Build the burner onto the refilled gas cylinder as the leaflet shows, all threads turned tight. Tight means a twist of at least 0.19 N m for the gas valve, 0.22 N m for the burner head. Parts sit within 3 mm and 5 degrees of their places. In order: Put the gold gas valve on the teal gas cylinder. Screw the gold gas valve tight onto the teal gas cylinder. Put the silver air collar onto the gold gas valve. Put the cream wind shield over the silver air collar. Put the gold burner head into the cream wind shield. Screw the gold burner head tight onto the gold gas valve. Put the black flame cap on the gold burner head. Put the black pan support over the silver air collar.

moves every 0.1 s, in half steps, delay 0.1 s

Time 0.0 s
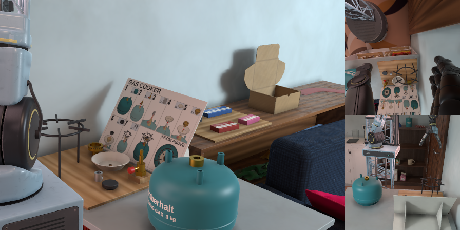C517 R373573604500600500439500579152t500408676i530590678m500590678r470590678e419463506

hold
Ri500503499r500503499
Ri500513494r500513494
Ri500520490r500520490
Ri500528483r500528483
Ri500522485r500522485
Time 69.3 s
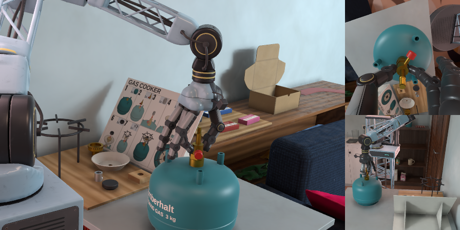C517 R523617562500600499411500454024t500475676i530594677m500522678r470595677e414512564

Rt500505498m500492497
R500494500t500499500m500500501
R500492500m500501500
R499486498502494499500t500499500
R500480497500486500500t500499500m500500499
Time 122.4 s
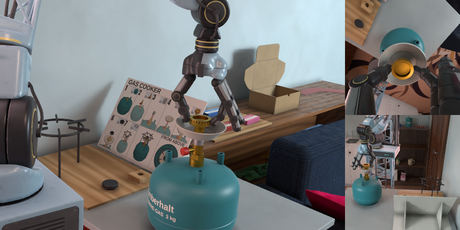C517 R523598562500600500595500468051t500461676i530603673m500536678r470599675e424477532

R499498498500602500500e468548555
R499498498500600500500
R499498498500598500500e471552553
R499498498501600502500
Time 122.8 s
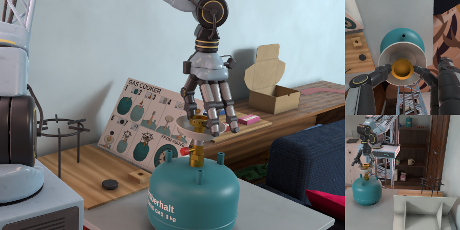C517 R523598562500600500548500412051t500461676i530603673m500536678r470599675e417487543

R499498498501598502500
R497498500500596500500e477556547
R497498500500596500500
R498498501500596500500
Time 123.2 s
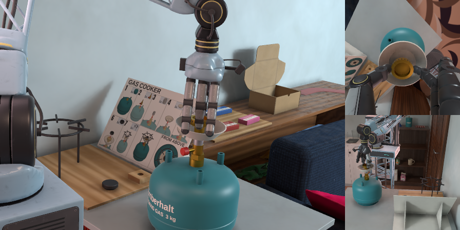C517 R523598562500600500479500402051t500461676i530603674m500535678r470599675e412498554

R500498500501596502500e486558540
R498498501500594500500
R498498501500592500500
R498498501502586499500e494548531
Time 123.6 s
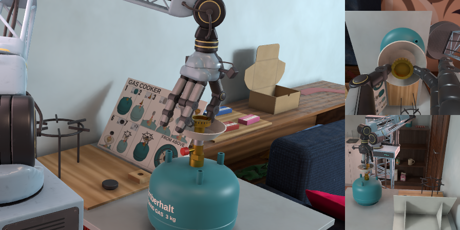C517 R523598562500600500421500438051t500461676i530603674m500535678r470599675e409511562

R498498501503572500500
R498498501500554500500
R500498500500528500500
hold
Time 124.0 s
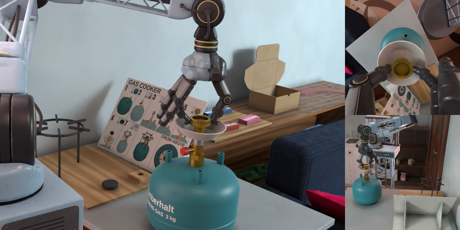C517 R523598562500600500401500487051t500461676i530603674m500535678r470599675e408519567

hold
Rt500510498i500503498m500485496
R500496500t500502500i500501499m500496500
Rt500499500i500501500m500501500
R500496500500496500500
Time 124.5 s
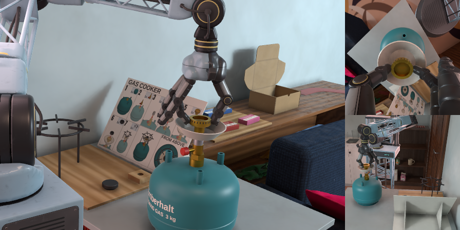C517 R523598562500600500400500491052t500460676i530602674m500535678r470599675e408519568

R499498498500476500500t500499500m500501500e499490493
R499500498500452500500
R500500497500430500500t500497500i500502499m500504500r500503498
R502498499500416500500t500494499i500511493m500508499r500512492e506450472
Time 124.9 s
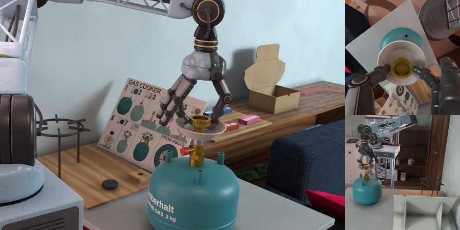C517 R523597562500600500403500474056t500458676i530603673m500537678r470599675e408517566

R502500499500408500500i500515489m500507499r500515491
R500500500500406500500t500497500m500504500r500516489e508448465
R500500497500404500500i500506495r500514490
R502500499499404498500t500501500i500505496r500506495
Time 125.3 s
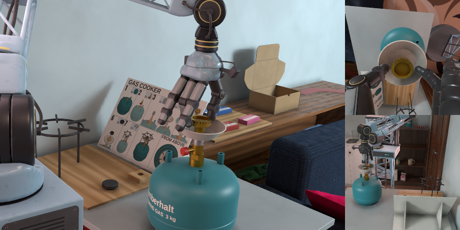C517 R523597562499600500438500422068t500453676i530613667m500544678r470615665e410506560

R502500499502406499500i500512490r500509492e513446459
R500500500502404499500r500505496
R500500500500402500500i500509492r500505496
R500498500499400498500r500504496e522448451
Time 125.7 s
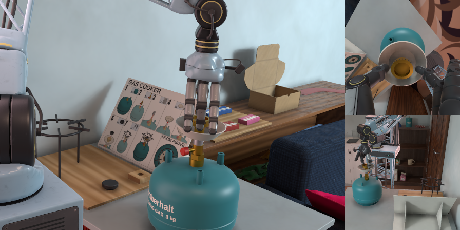C517 R523598562500600501503501400068t500453676i530621660m500544678r470621661e414494551

R502498499499400498500i500502498
R500498500500402500500i500504496r500503497
R502498499500402500500r500503497e529454447
R502500499500400500500i500504496
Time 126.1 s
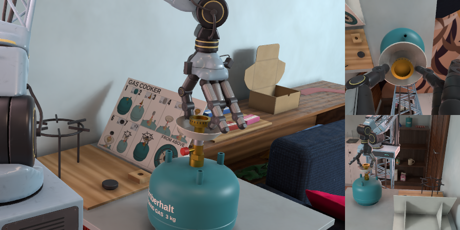C517 R523598562500600500569500427068t500453676i530622660m500544678r470621660e420483540

R498500501500398500500
R500498500500398500500e531464449
R500498500502398499500r500503497
R498500501500400500500
